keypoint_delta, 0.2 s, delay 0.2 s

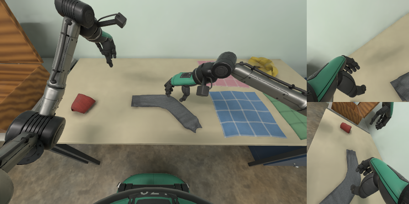R 97 379 321, -2 100 2, -84 -3 53, 44, tips 15 20 124, 21 77 126, 4 80 125, -13 80 121, -28 82 109. L -181 279 449, 0 100 0, 6 0 -100, 51, tips 15 -14 124, 21 -79 125, 4 -80 125, -12 -80 121, -27 -82 109. Base. Head 0 45. Camera 1284, 0 79 61, 100 0 0

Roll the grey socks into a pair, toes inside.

R554512458492501491499497517t500496500i500501499m500499500r500500500l500500500 L500500500t500500500i500500500m500499500l500500500 B500500500
